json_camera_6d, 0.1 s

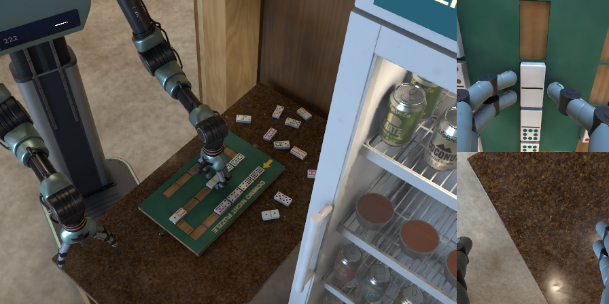R -383 269 1436, 0 63 78, 88 -38 30, 126, tips 0 -75 146, 12 74 147, -12 74 147. L -45 85 1683, 0 63 78, -75 -51 42, 32, tips 0 24 145, 12 -25 146, -12 -25 146. Base. Camera 1398, 0 -63 -78
{"right": {"position": [-0.383, 0.269, 1.436], "rotation": [-0.483, -0.683, 0.548, 0.876, -0.377, 0.302], "gripper": 0.126, "thumb": [0.000, -0.075, 0.146], "index": [0.012, 0.074, 0.147], "middle": [-0.012, 0.074, 0.147]}, "left": {"position": [-0.045, 0.085, 1.683], "rotation": [-0.662, 0.586, -0.467, -0.750, -0.515, 0.416], "gripper": 0.032, "thumb": [0.000, 0.024, 0.145], "index": [0.012, -0.025, 0.146], "middle": [-0.012, -0.025, 0.146]}, "base": [0.000, 0.000, 0.000]}

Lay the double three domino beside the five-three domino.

{"right": {"position": [-0.383, 0.269, 1.436], "rotation": [-0.483, -0.684, 0.547, 0.875, -0.377, 0.302], "gripper": 0.126, "thumb": [0.000, -0.075, 0.146], "index": [0.012, 0.074, 0.147], "middle": [-0.012, 0.074, 0.147]}, "left": {"position": [-0.045, 0.085, 1.683], "rotation": [-0.662, 0.587, -0.467, -0.750, -0.515, 0.416], "gripper": 0.036, "thumb": [0.000, 0.027, 0.145], "index": [0.012, -0.026, 0.146], "middle": [-0.012, -0.026, 0.146]}, "base": [0.000, 0.000, 0.000]}
